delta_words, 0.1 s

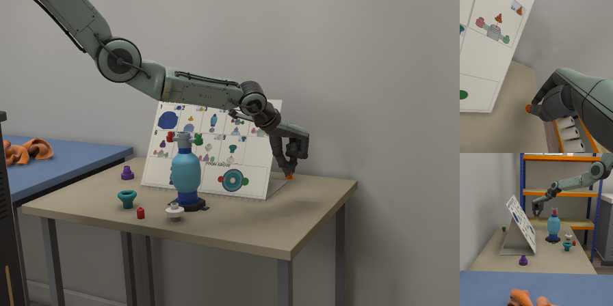R 148 456 1560, 8 99 6, 80 -10 60, 0, tips 20 48 148, 22 66 150, 8 54 76, -14 51 68. Base. Camera 1328, -1 25 97, 100 4 0

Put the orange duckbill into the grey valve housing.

R left 4 up 4 away 1 cw 1t501509497i501492497m500499500r500499501
